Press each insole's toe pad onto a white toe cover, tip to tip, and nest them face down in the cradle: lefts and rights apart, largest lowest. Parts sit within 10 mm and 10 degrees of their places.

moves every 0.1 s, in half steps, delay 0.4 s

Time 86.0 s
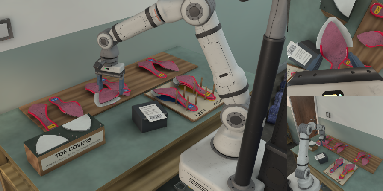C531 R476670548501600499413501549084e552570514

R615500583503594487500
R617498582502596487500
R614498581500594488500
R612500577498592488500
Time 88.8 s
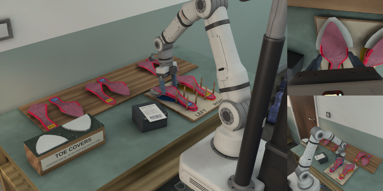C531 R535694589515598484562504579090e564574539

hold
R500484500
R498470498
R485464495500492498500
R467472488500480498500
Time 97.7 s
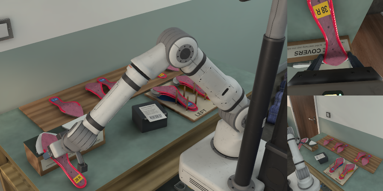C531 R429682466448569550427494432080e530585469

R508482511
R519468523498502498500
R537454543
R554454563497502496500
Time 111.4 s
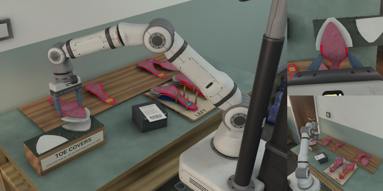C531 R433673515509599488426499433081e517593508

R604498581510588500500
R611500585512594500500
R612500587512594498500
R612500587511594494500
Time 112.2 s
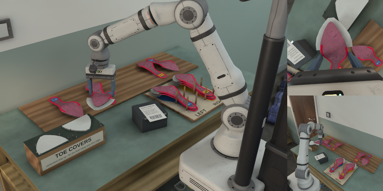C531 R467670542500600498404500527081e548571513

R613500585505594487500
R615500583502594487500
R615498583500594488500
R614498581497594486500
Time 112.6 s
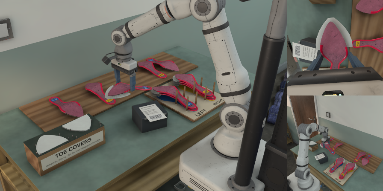C531 R488669557504600501435502576081e557568515

R610500580497592486500
R596508570496582489500
R579518557496566491500
R553524540497546495500
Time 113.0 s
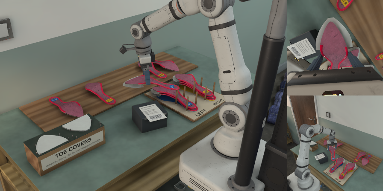C531 R514670575513599496504504600081e565567522

R533522524497528496500
R515514511500514498500
hold
hold
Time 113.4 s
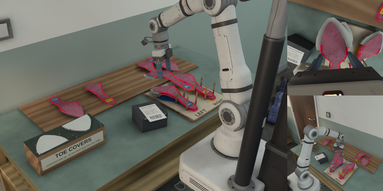C531 R532672588515598485555505583081e568569530

hold
R500530498
R499560496502500498500
R500580498
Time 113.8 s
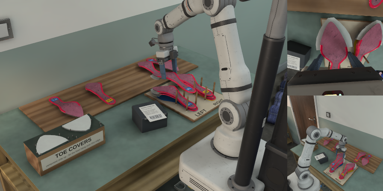C531 R535675591514597483563505578081e568570532

R498572500
R500548500
R500522500502500500513
hold
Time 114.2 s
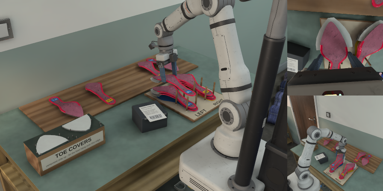C531 R535680590515597483563504578081e567571534

hold
R500500500
hold
hold
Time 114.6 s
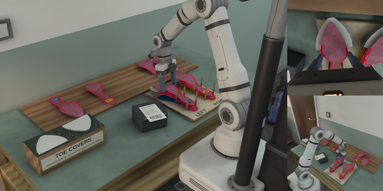C531 R535691590516597484563503578081e564574539

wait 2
R500484500500498500500
R496468499500496500500
R482466493500486502500
R465476489500472502503
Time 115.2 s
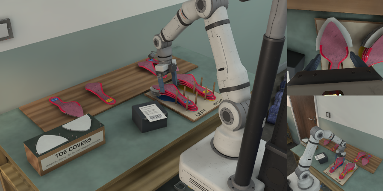C531 R535691590516597484563503578094e564574539

R438486484500450502500
R414494479500432502500
R392500473500416502500
R381500469498406502500
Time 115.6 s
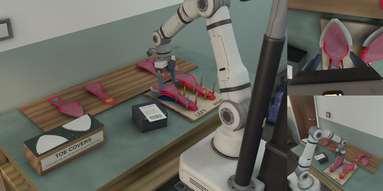C531 R531686589516598486555503584094e564572536

R375500468498402502500
R375500466498402502500
R373500467498402502500
R373500467498402502500
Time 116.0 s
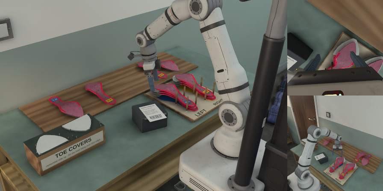C531 R511685584520598496502504600097e554574532

R373500467496402503500
R373500467496400503500
R370500465496400503500
R370500465496402503500
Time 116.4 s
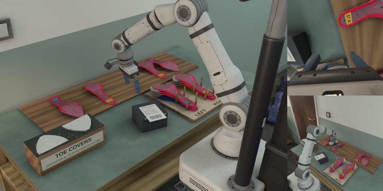C531 R489685578518598507444504583097e545578529

R372500465496402501500
R372500465498400500500
R372500463498400498500
R374500464498404498500
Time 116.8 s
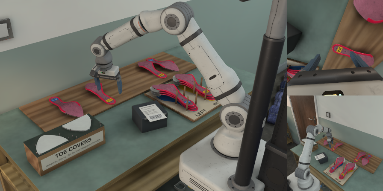C531 R459685570508599515402505519097e530586525

R390508469498416498500
R409518474498430500500
R437524480498450500500
R461524488500468500500
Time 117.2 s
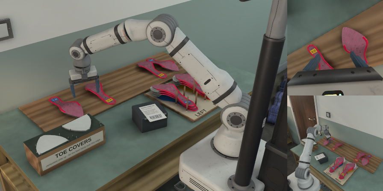C531 R436685564500599515409506459097e521594524

R481514496500484502500
hold
hold
hold
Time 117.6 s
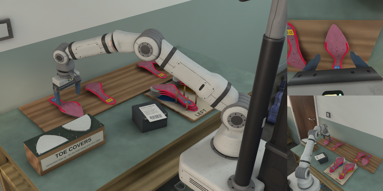C531 R419689559494599512437506423097e509609523

R502524500500502500500
R502546500500504500500
R502544500
R500520500
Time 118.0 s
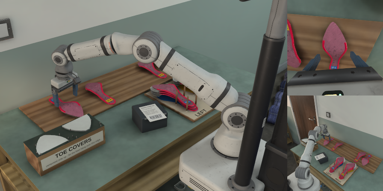C531 R418690558493599512439505421097e508610523

R500502500
R500500500
R500500500500500500481
hold
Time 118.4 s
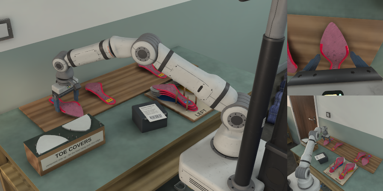C531 R418697558493599512438505422097e507612524

hold
R500500500
hold
hold
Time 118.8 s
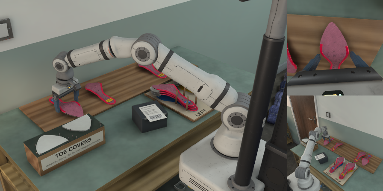C531 R418697558493599512438505422097e507612524

hold
hold
hold
hold
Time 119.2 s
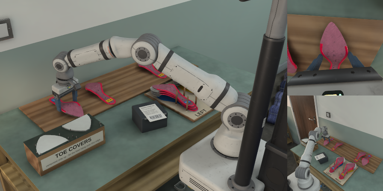C531 R418697558493599512438505422080e507612524

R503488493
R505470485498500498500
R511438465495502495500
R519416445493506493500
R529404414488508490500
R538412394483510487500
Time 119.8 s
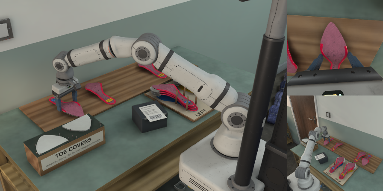C531 R419696558493599512438505422079e507611524

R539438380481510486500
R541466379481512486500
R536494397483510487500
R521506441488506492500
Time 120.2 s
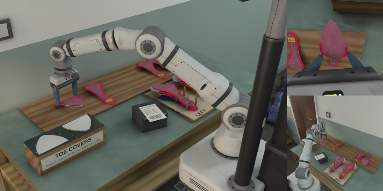C531 R424677542500600504434503425080e512601517

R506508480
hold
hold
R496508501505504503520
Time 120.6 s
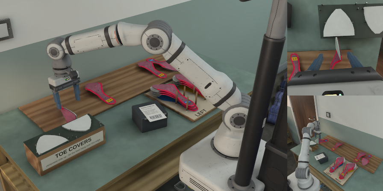C531 R430673523507600493430501429078e515595511

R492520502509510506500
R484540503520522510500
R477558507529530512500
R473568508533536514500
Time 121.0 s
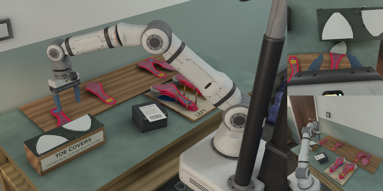C531 R430674522507599493429500430078e515595510

R475566507533534512500
R483548508526526509500
R489530504518518507500
R495512503
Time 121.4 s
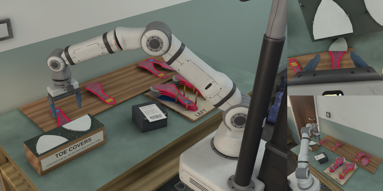C531 R427683523501600507419505442098e515595507

R498504500
R500500500502500500500
hold
R500500500500500500500
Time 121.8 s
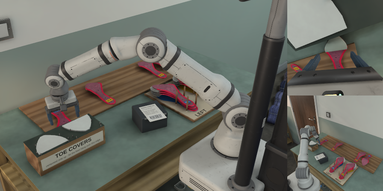C531 R423692524498597524409508459098e511600503

R500502502
R500516502
R502530502498502500500
R500536502
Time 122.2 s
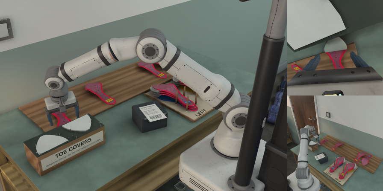C531 R423692524498597524409509459098e511600503

R500528502
R500518498
R500510498
hold
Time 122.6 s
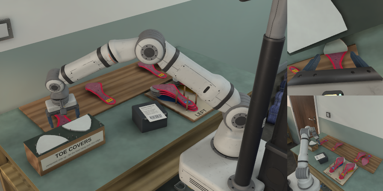C531 R424696524498597523409508459098e510601503

hold
R500500500500500500482
hold
hold
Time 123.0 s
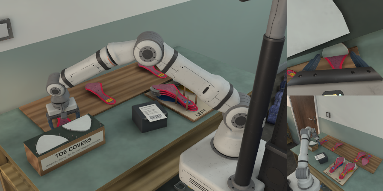C531 R423700524498597523409508460098e509603504

hold
hold
hold
R502500500
hold
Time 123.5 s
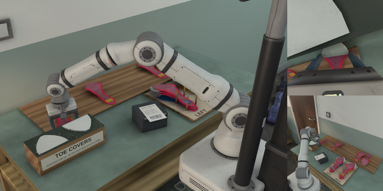C531 R423700524498597523409508460085e508603504

hold
hold
R498488502
R493474507
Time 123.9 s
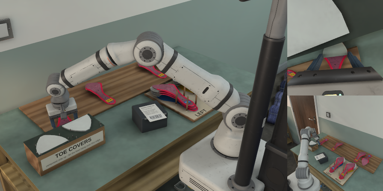C531 R423700524498597523409508460080e508603504

R490452510
R490442510
R493454507
hold
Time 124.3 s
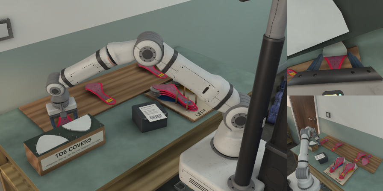C531 R423699525498597523409508460080e509603504

hold
hold
R504514499491510496516
R508528498480520492500
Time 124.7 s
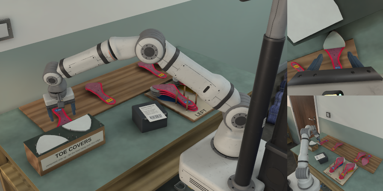C531 R421689527498597523409508459080e510601504

R510538498473526489500
R510538498473526489500
R505536497482516493500
R502534500
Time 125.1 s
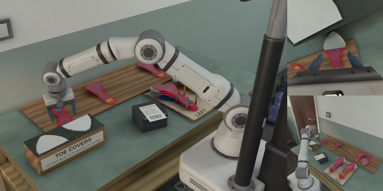C531 R422691526501598519407508463081e509602505

R502524498
R500514500
R500508500
R500506500
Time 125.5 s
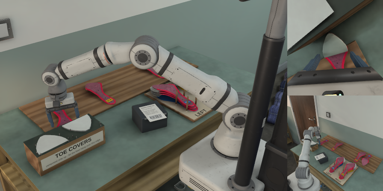C531 R423700526508600504404509475096e505609510

hold
hold
hold
R500502500500500500497
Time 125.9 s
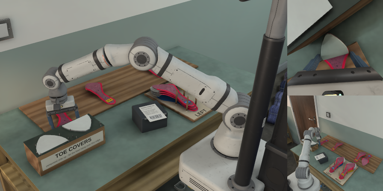C531 R423702526508600504404509475096e505610510

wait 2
R502502500502500498497
hold
R502502500500500498497
hold
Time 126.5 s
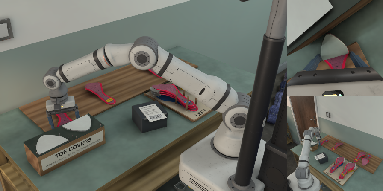C531 R423702526507600504403508475093e505610510

R502502500500500500497
hold
hold
hold
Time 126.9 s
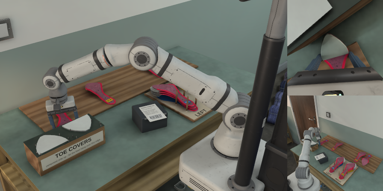C531 R423702526508600504403509476087e505610510

R502500500500500498497
R502500500500500498496
hold
hold
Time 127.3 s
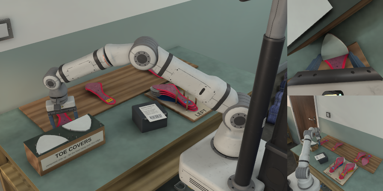C531 R423702526507600504403508476085e505610510

hold
R503494516502494498500
R511488533502486498497
R525486554502474500496
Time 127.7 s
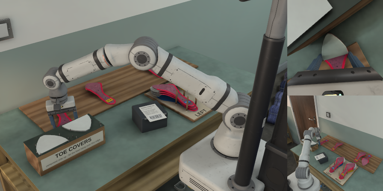C531 R423702526508600504403508476081e505610510

R540490567502464500509
R558492572500456500497
R569498568500454500490
R581498557500452500500
R588500549502452500500
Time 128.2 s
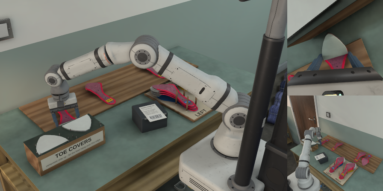C531 R426701532508600505406509467079e506608513

R577500537502460500500
R543500520500478500505
R511500504500494498500
hold
